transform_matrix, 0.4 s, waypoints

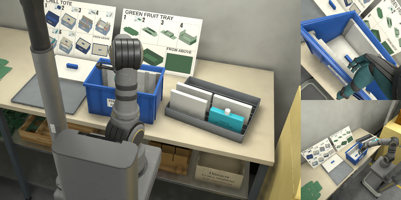R 386 139 1002, -36 -2 -93, 93 5 -36, 50, tips 9 -8 103, 20 55 104, 4 55 103. Base. Camera -670 -269 1885, 75 19 -63, 27 -96 2
matrix: -0.052 0.932 -0.360 0.386 0.999 0.047 -0.023 0.139 -0.004 -0.361 -0.933 1.002; gripper: 0.050; thumb: 0.009 -0.008 0.103; index: 0.020 0.055 0.104; middle: 0.004 0.055 0.103
base: 0.000 0.000 0.000

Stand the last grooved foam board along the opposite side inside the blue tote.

matrix: -0.051 0.933 -0.356 0.386 0.999 0.047 -0.021 0.138 -0.003 -0.357 -0.934 0.997; thumb: 0.011 -0.005 0.104; index: 0.019 0.057 0.104; middle: 0.004 0.057 0.104
